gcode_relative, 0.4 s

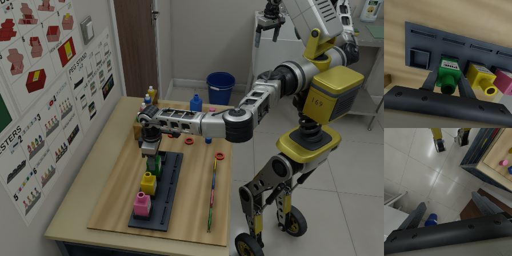R 389 -109 295, 0 0 -100, 0 100 0, 110. L 158 651 97, 0 0 -100, -74 67 0, 44. Base. Camera -541 986 899, 62 -45 -64, -57 -82 2

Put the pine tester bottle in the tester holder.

T2 G91 G1 X-0.1 Y0.3 Z-9.3 A0.0 B0.0 C0.0 S35.0
